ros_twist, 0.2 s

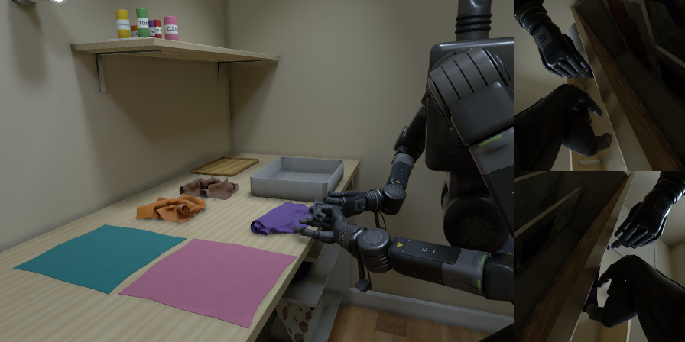R 350 -85 825, 100 -2 0, 2 100 3, 19, tips 15 23 124, 15 71 125, 6 43 74, -10 40 66, -21 39 59. L 346 77 827, 100 1 0, -1 100 -4, 19, tips 15 -23 124, 16 -70 125, 6 -43 74, -10 -40 66, -21 -39 59. Base. Camera 77 939 1191, 40 -89 -24, -91 -41 -2

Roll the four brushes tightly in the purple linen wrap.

right_twist: {linear: {x: -0.071, y: -0.010, z: 0.045}, angular: {x: 0.00, y: 0.11, z: 0.00}}
right_gripper: {position: 0.019}
right_thumb: {thumb_x: 0.000, thumb_y: 0.000, thumb_z: 0.000}
right_index: {index_x: 0.000, index_y: 0.000, index_z: 0.000}
right_middle: {middle_x: 0.000, middle_y: 0.000, middle_z: 0.000}
right_ring: {ring_x: 0.000, ring_y: 0.000, ring_z: 0.000}
right_little: {little_x: 0.000, little_y: 0.000, little_z: 0.000}
left_twist: {linear: {x: -0.064, y: 0.023, z: 0.034}, angular: {x: 0.00, y: 0.05, z: 0.00}}
left_gripper: {position: 0.019}
left_thumb: {thumb_x: 0.000, thumb_y: 0.000, thumb_z: 0.000}
left_index: {index_x: 0.000, index_y: 0.000, index_z: 0.000}
left_middle: {middle_x: 0.000, middle_y: 0.000, middle_z: 0.000}
left_ring: {ring_x: 0.000, ring_y: 0.000, ring_z: 0.000}
left_little: {little_x: 0.000, little_y: 0.000, little_z: 0.000}
cmd_vel: {linear: {x: 0.000, y: 0.000}, angular: {z: 0.00}}
